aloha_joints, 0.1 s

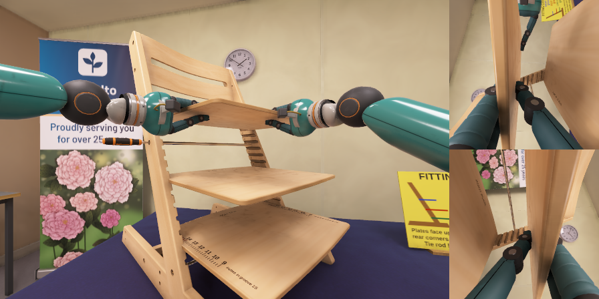R joints 58 36 -15 85 42 -33 7, 733 -168 450, 91 42 0, 1 0 100, 3, tips 0 7 150, 12 27 158, -12 27 158. L joints 83 56 -67 89 78 -1 11, 660 26 447, 64 -77 -1, 0 1 -100, 3, tips 0 -9 149, 12 -29 158, -12 -29 158. Torso joints 484. Base. Head -3 0. Camera 198 -6 374, 100 -5 0, -5 -100 0
[1.443, 0.976, -1.168, 1.552, 1.367, -0.015, 0.185, 0.02, 0.000, -0.009, 0.149, 0.012, -0.029, 0.158, -0.012, -0.029, 0.158, 1.015, 0.633, -0.263, 1.475, 0.732, -0.574, 0.130, 0.02, 0.000, 0.007, 0.150, 0.012, 0.027, 0.158, -0.012, 0.027, 0.158, 0.484, 0.000, 0.000, 0.000, -0.049, -0.001]

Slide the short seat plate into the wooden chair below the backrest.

[1.654, 1.007, -1.524, 1.453, 1.284, 0.221, 0.448, 0.00, 0.000, -0.059, 0.104, 0.012, 0.026, 0.140, -0.012, 0.025, 0.139, 1.073, 0.585, -0.295, 1.373, 0.726, -0.523, 0.101, 0.00, 0.001, 0.061, 0.101, 0.012, -0.030, 0.136, -0.012, -0.027, 0.139, 0.484, 0.000, 0.000, 0.000, -0.049, 0.000]
